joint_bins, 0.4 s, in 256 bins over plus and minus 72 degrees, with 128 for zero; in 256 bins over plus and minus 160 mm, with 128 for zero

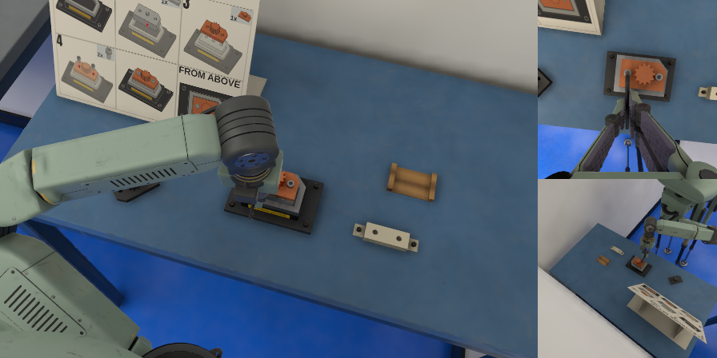R joints -88 110 58 131 65 95 -69, 555 87 111, 18 7 -98, 31 -95 -1, 5. Torso joints 569. Base. Camera 246 -97 796, 44 22 -87, 48 -88 1

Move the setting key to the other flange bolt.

138 131 137 109 114 139 136 0 128 128 128 128
